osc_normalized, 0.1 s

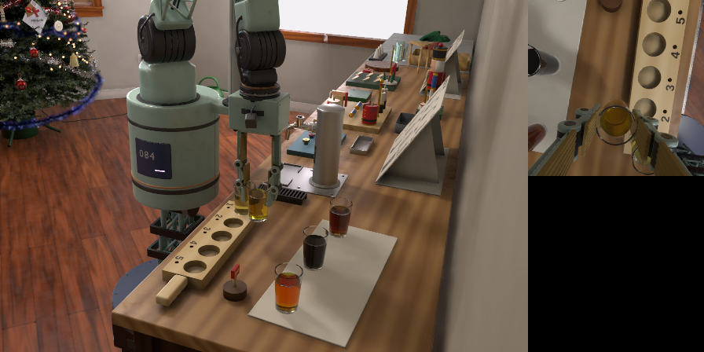R 374 443 923, 0 2 -100, 0 -100 -2, 51. Camera 1455 858 1489, -85 -32 -41, -36 93 4

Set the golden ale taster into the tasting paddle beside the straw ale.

[0.006, -0.111, -0.012, 0.000, 0.000, 0.000, 0.48]
